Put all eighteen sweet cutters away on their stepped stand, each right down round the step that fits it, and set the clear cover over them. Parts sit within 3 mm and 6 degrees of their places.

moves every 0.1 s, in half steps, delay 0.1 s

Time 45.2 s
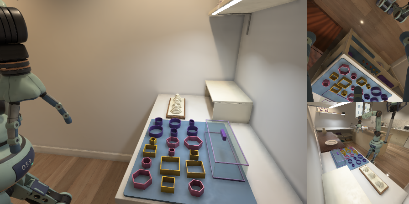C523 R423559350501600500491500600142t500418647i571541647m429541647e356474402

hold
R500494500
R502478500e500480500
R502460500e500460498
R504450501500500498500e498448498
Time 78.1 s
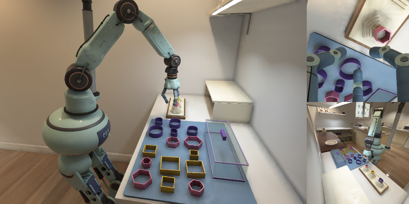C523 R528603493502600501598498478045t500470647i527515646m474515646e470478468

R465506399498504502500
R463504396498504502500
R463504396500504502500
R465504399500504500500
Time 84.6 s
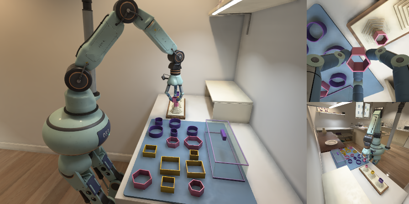C523 R536597503500600500595500532031t500478646i521512646m480512646e474483475

R517526541
R507526519
R501518506
hold
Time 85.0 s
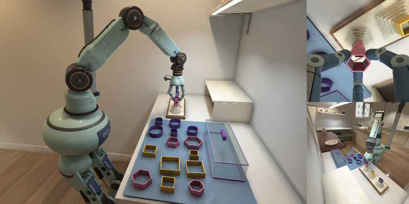C523 R539603511500600500594500534031t500478646i521512646m480512646e477487479

hold
hold
R500502498502498500500
R498506498
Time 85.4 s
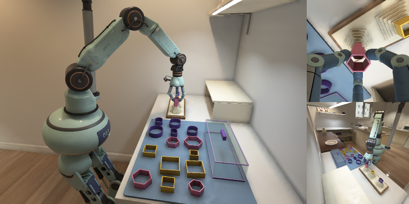C523 R539603511500600500594500534031t500478646i521512646m480512646e477487479

R498518500
R500528500
R500532500
R500532500
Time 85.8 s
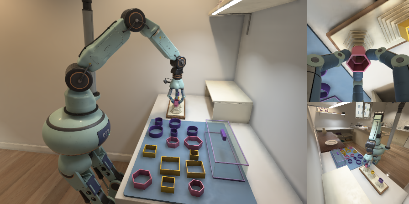C523 R538608510500600501594500535031t500478646i521512646m480512646e479490480

R500526500
R500518500
R500510500
hold
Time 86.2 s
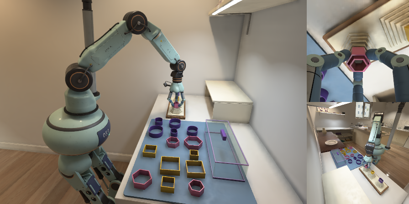C523 R538613510500600501594500535031t500478646i521512646m480512646e481492480

hold
Rt500509497i488493495m511493495
Rt500503499i496498499m504497499
Rt500499500i501500500m499501500
Rt500497500i503502500m497502500
Rt500495500i504502500m496502500
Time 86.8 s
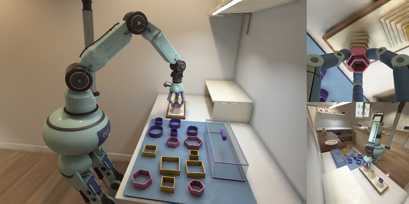C523 R538612510500600501594500535035t500476646i522513646m478513646e481492480

Rt500489500i509505500m491505500
Ri507504500m493504500
Rt500494500
hold
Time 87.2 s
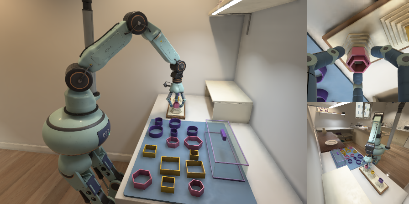C523 R538613510500600501594500535054t500465646i530517646m470517646e481492480

hold
R500496500
R500478498
R497460491
R492454462500496500500
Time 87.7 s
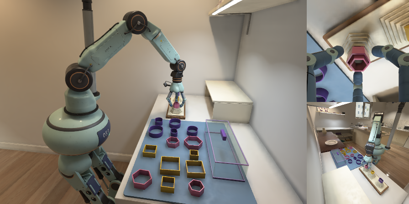C523 R538611510500600501594500535054t500465646i530518646m470518646e480491480

R485460431500490500500
R483480408500480500500
R481500397500470502500
R479510397500464502500
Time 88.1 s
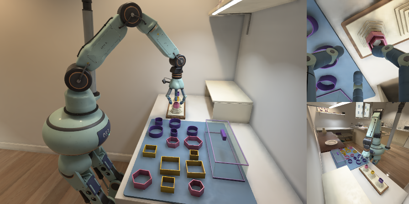C523 R535603494500600501589499545054t500465646i530518646m470518646e475482469

R480510401498462500500
R480512403498462500500
R482512404498462500500
R480512401498462500500
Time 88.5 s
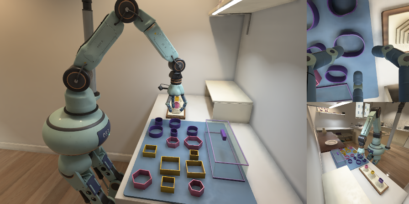C523 R532606472500600501573499568054t500465646i530518646m470518646e473479460

R480514401498464500500
R483520412498470502500
R486528427500476502500
R492530452500486500500
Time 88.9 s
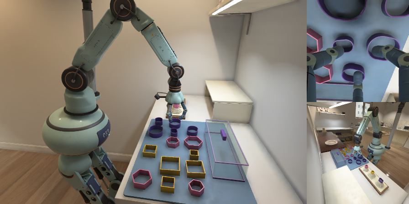C523 R528610452500600500554500584054t500465646i530518646m470518646e474480451

R496528475498494500500
R497518491
hold
hold
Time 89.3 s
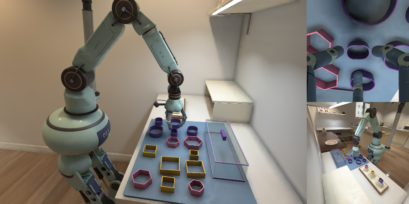C523 R527614447500600500550500587054t500465646i530518646m470518646e476482449

R500512500
R500528500
R500538500
R502538502
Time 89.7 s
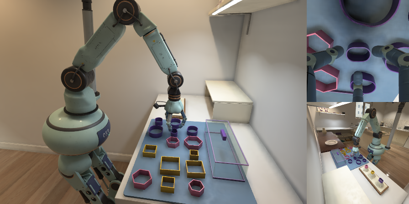C523 R527618447500600500550500587054t500465646i530518646m470518646e479485449

R500530502
R500522500
R500512500
hold
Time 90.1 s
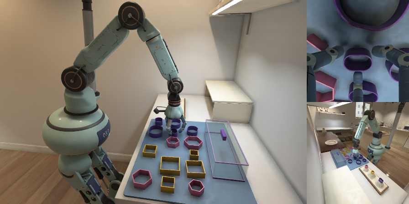C523 R527624447500600500550500587054t500465646i530518646m470518646e482488449

hold
hold
Rt500504500i497498500m503498500
hold
Rt500504500i497498500
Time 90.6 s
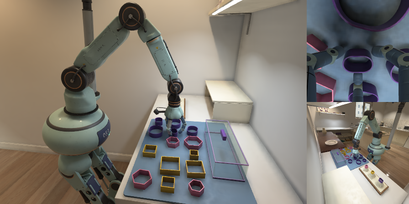C523 R527624447500600500550500587049t500468646i528516646m472516646e482488449

Rt500504500i497498500m503498500
Rt500504501i497498501m503498501
Ri497498501m503498501
Rt500507498i491495497m509495497
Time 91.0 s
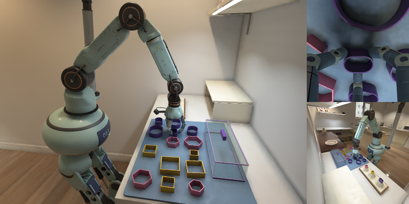C523 R527624447500600500550500587042t500472647i526514647m475515647e482488449

Rt500514494i483490492m517490492
R500490500t500512495i485492493m515492493
R500472500t500507497i490496496m510494496
R502450511t500506498i491497498m509494497
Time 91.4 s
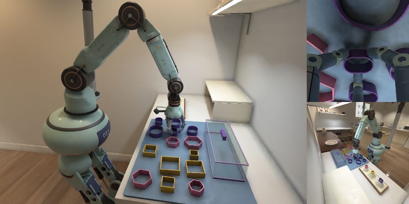C523 R527622447500600500550500587038t500474646i524512646m476514646e480486449

R503432529t500505498i492497498m508494497
R509432554500502500500t500506498m510494496
R515450578m509495496
R518470594500504500500t500505498i492497497m509495497
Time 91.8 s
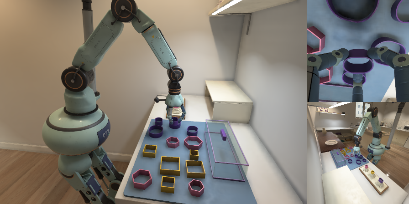C523 R529608458500600500551500586038t500474646i524513646m475514646e473479455

R520482599i493497497m508495497
R519488601502504500500i492497497m509495497
R519488601502506500500t500506498m510494496
R519488603t500508498i490496497m511493496
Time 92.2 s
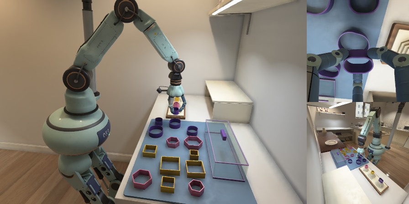C523 R533605480500600500554500584039t500474646i523513646m475514646e474480465

R519488605502504500500t500508497i490496496m512493495
R519488603502506500500
R517490600500506500500t500507498i491496497m511494496
R519488603500506500500
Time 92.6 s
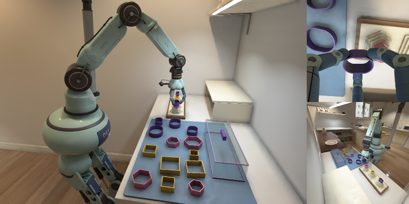C523 R536602503500600499557500582038t500474646i523513646m475514646e475484475

R519488603
R519488603502504500500t500506498i492497497m510495496
R519490601502506498500t500505498i493498498m508495497
R519490603502506498500t500504498i494498498m507496497
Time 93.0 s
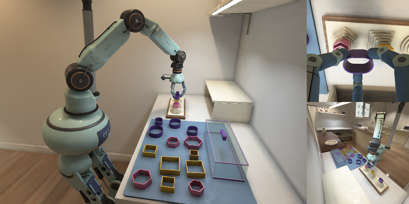C523 R540600526500600500561500580038t500474646i523513646m475514646e478491486

R519488603
R519488603500504500500m508496497
R519492603500504500500t500507498i491496497m512494496
R519502592502504498500t500509497i488495495m514492494
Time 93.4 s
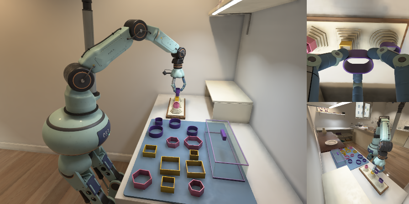C523 R543597545500600499563501578039t500474646i523513646m475514646e479500496

R515514580t500510497i487494495m515492494
R510524559t500509497i488495495
R507530532t500508497i489495496m513492495
R504524513500502500500t500507497i490496496m512493495
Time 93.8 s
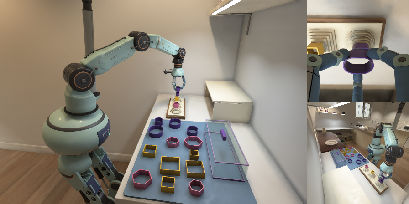C523 R546602561500600500564500577038t500475646i523513646m475514646e482516507

Rt500506498i490496497m511493496
Ri491497497
Rm512493496
Rm511494496
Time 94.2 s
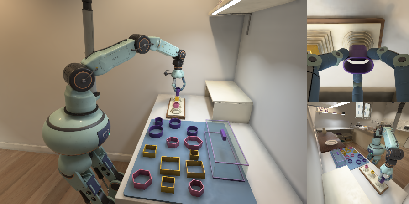C523 R546603561500600500565500576038t500474646i523513646m475514646e482518507

R500502500
R498502500500498500500
R498510500
R498522500t500505498i492497497m510495496
R500532498
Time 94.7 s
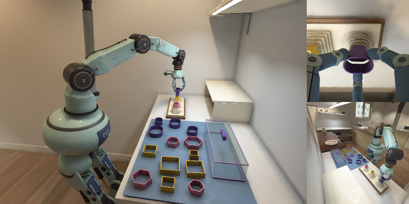C523 R546604561500600500564500577038t500474646i523514646m475514646e482518507

R500534498
R500532500t500506498m512494495
R500524500t499507498i490496497m513493495
R500514500i489496496
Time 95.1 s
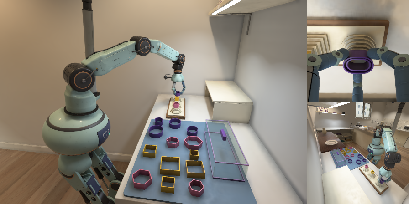C523 R546611561500600500564500577038t500474646i523513646m475514646e483521508

hold
Ri490496496
Ri491496497m512494496
Rt499506498i492497497m511494496
Rt500503499i496498499m506497498
Rt500501500i499500500m501500500
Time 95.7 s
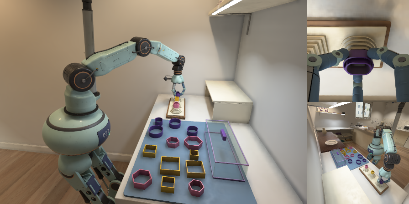C523 R546612561500600500564500577039t500474646i524514646m475515646e483521508

Rt500498500i502501500m498501500
Rt500496500i503502500m497502500
Rt500496500i503502500m497502500
Rm498501500
Rt500497500i502501500
hold
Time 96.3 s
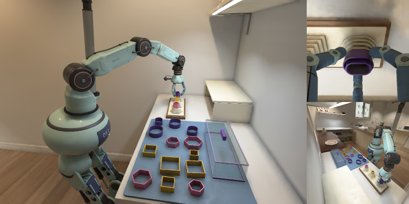C523 R546613561500600500564500577048t500469646i527516646m471516646e483522508

R500488500t500498500i501501500
R500470500
R499456482
R499450449500504500500
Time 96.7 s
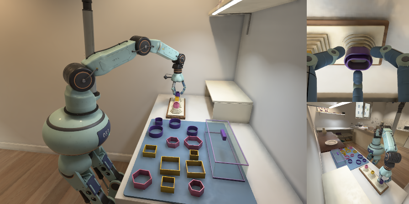C523 R546607560500600500564500577050t500467646i528516646m471516646e483517506

R498460418500508500500i501500500
R498482402500512500500
R498498394500516500500
R496504392500518502500
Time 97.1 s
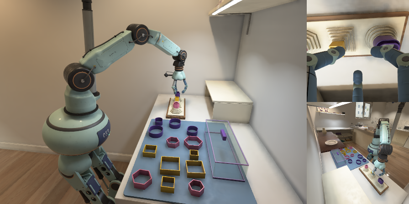C523 R546602540501600501570499571050t500467646i529516646m471516646e481502494

R496504392500518502500
R498504392498520500500
R498504392498522500500
R498504394498522502500
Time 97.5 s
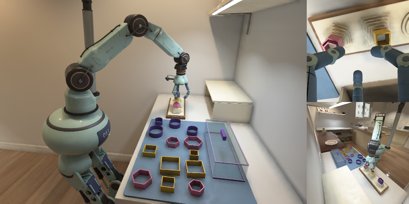C523 R546603516501600501580499560050t500467646i529516646m471516646e481493482

R498504392500522502500
R498504392500524500500
R496504394498524500500
R496506394498524500500
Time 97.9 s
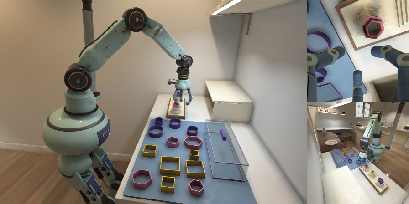C523 R545604493500600501590499545050t500467646i529516646m471516646e480488471

R498506394498526500500
R498504392500526502500
R498504392500524502500
R498506392498524500500
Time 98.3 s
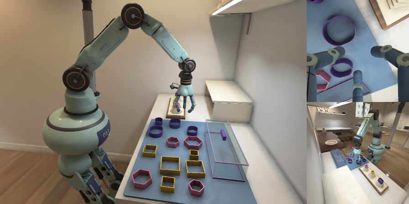C523 R545605469500600501596500527050t500467646i529516646m471516646e480486460

R498504392498526500500
R498504394498524500500
R498506394498524500500
R498506394500522500500
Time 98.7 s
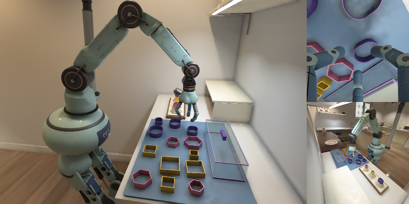C523 R545606446500600500600500509050t500467646i529516646m471516646e480486449

R498504394500520500500
R496504392498520502500
R498506392498520502500
R498508392498518500500
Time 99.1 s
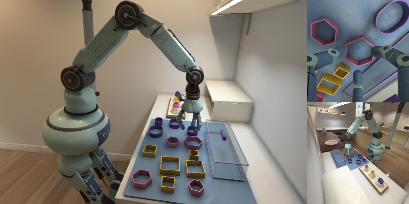C523 R545607422500600500600501493050t500467646i529516646m471516646e481489438

R498512402498516500500
R498520416498514500500
R498526439500510500500
R500528465
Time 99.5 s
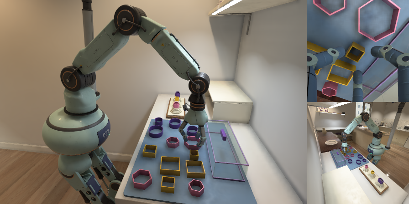C523 R545612404500600501599500483050t500467646i529516646m471516646e483494428

R501522484
R499510496498500500500
hold
hold
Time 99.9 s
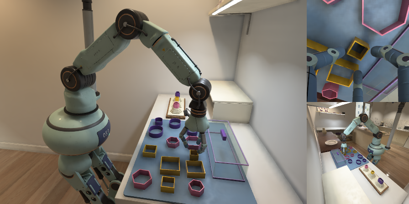C523 R545614402500600500599500483050t500467646i529516646m471516646e484496427

hold
R500514500
R500528500
R502536500
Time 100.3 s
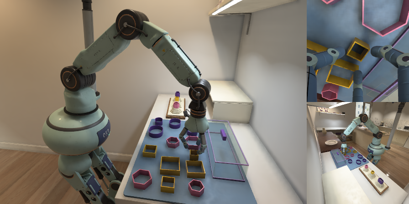C523 R545617402500600500599500483050t500467646i529516646m471516646e485497427

R502536500
R500532500
R500522500
R500512500
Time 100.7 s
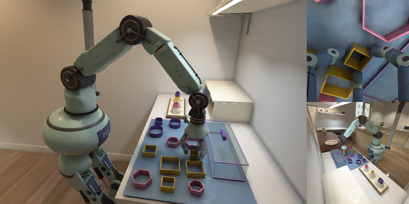C523 R545624402500600500599500483050t500467646i529516646m471516646e487501426

hold
hold
hold
Rt500510500i491495500m508495500
Rt500503499i496498499m504498499
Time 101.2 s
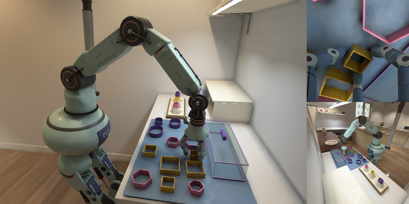C523 R545624402500600500599500483047t500469646i527516646m473516646e487502426

Rt500503500i497499500m503499500
Rt500501500i499500500m501500500
Rt500505499i494497498m506497498
Rt500508498i490494497m510494497
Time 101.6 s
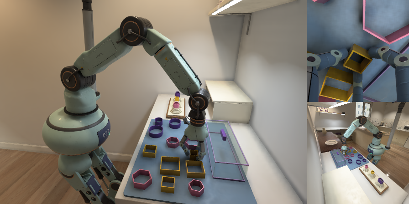C523 R545624402500600500599500483040t500474646i525514646m475514646e487501426

Rt500507497i489494496m510494496
Rm510495497
R500488500t500506498
R500468500
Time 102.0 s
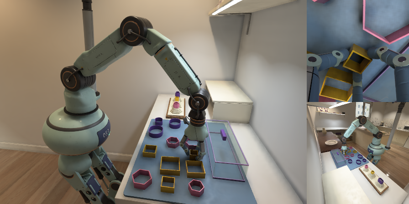C523 R545624402500600500599500483037t500475645i524513646m476513646e487501426

R500448512
R498432534
R500434561
R499452587
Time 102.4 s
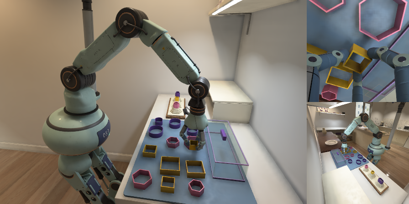C523 R545610409500600500599500483037t500475646i524513646m476513646e482492431

R499474601
R500484608
R500488608
R500488609
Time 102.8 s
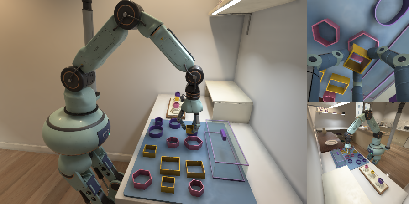C523 R544606432500600499599500483037t500475646i524513646m476513646e480486443

R500488608
R500488609
R500490609
R502490608
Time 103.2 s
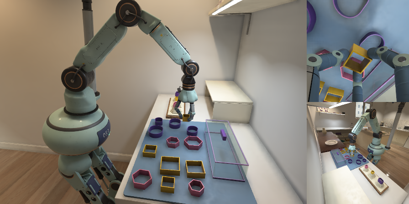C523 R544603456500600500599500483037t500475646i524513646m476513646e478484454

R502488608
R500488609
R500490608
R500490608i490496497m510497496
